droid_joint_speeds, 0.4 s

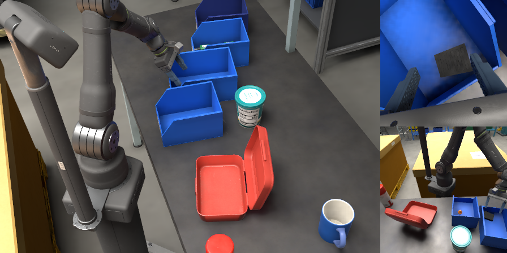R joints 7 30 104 -39 49 -66, 471 -162 95, 1 -48 -88, -100 6 -4, 77. Camera -906 -539 1311, 67 17 -73, 19 -98 -6

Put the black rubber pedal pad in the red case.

[0.03, 0.14, 0.00, -0.05, -0.11, -0.09, 0.30]
